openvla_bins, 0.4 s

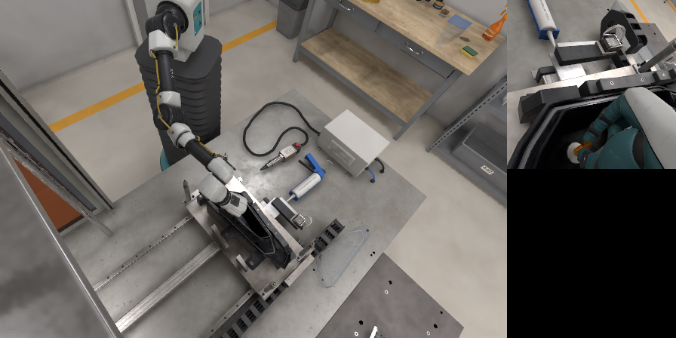R -77 151 1075, -22 40 89, 96 25 13, 0, tips 15 36 123, 17 57 125, 6 45 63, -10 42 56, -22 42 51. Base. Camera 1182, 11 -50 -86

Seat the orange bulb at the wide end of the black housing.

128 130 130 126 129 127 0 128 128 128 128 128 128 128 128 128 128 128 128 128 128 128 128 128 128
